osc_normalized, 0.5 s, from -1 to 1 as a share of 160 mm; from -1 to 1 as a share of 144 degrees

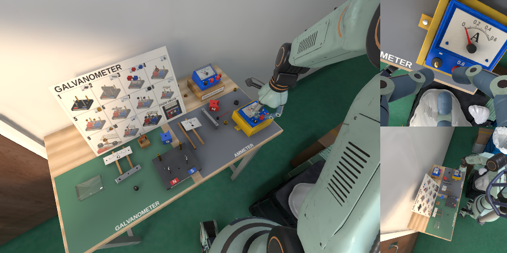R 428 -99 121, 1 0 -100, 37 -93 0, 25, tips 0 -21 146, 19 9 146, -16 11 146. Base. Camera 40 205 678, 53 -3 -85, -7 -100 0

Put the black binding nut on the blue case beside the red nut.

[-0.332, 0.738, 0.089, 0.001, 0.004, 0.292, 0.61, 0.000, -0.006, 0.000, -0.003, 0.006, 0.006, 0.000, 0.000, 0.000, 0.000, 0.000, 0.000]
